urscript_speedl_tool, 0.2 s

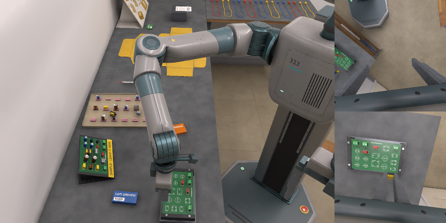R -2 889 538, 0 100 1, -8 1 -100, 17. L 350 630 337, 0 100 0, 73 0 -69, 128. Base. Camera 992, 0 68 73, 100 -1 0

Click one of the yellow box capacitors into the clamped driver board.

speedl(in_tool([0.011, 0.015, 0.118, 0.00, 0.00, -0.05]), a=5) # right
rq_move(255) # right
speedl(in_tool([0.000, 0.000, 0.000, 0.00, 0.00, 0.00]), a=5) # left
rq_move(0) # left
set_base([0.000, 0.000, 0.00])
